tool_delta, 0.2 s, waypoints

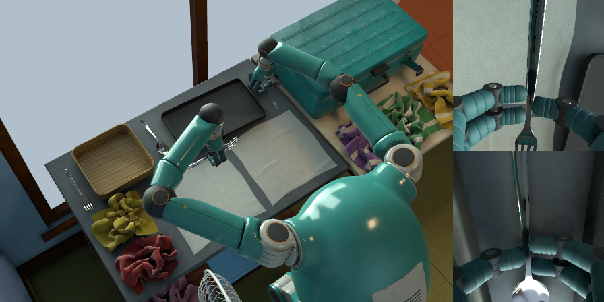R 173 1681 1305, -1 100 0, -84 0 -55, 2, tips 0 -11 129, 12 8 130, -12 8 130. L -14 1571 943, 0 100 1, -57 -1 82, 3, tips 0 11 129, 12 -9 130, -12 -9 130. Base. Camera 2466, 2 85 52, 100 -2 0

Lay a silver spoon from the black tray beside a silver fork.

R500500500500500500498t500504498i500496498m500497498 L500500500500500500497t500495498i500503498m500503498 B500500500
